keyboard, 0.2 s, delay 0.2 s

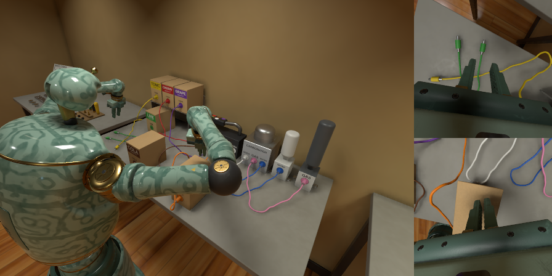R 2 513 732, 8 96 28, 98 -2 -22, 6. L -574 581 1227, -25 96 10, 40 1 91, 28. Base. Camera 732, 2 51 86, 100 -4 0

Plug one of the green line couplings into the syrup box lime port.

R> z2 L> a1 f10 j1
